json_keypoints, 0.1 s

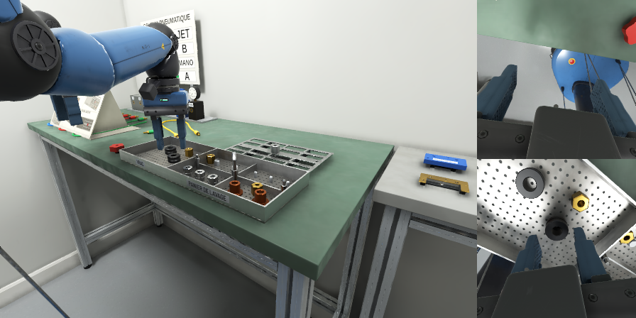R 457 -12 52, 0 0 -100, 71 -70 0, 43. L 342 296 99, 0 0 -100, 0 -100 0, 94. Base. Camera 131 -497 224, 72 60 -36, 64 -77 -2
{"right": {"points": [457.8, -12.1, 171.6, 435.0, 9.9, 51.7, 479.6, -34.3, 51.5]}, "left": {"points": [341.7, 295.7, 218.7, 342.0, 238.9, 98.7, 341.9, 352.9, 98.8]}, "base": [0.0, 0.0, 0.000]}

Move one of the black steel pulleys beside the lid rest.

{"right": {"points": [457.9, -11.4, 168.9, 435.1, 10.6, 49.0, 479.7, -33.6, 48.8]}, "left": {"points": [342.0, 296.2, 218.6, 342.1, 239.1, 98.7, 342.0, 353.1, 98.6]}, "base": [-0.1, 0.1, 0.000]}
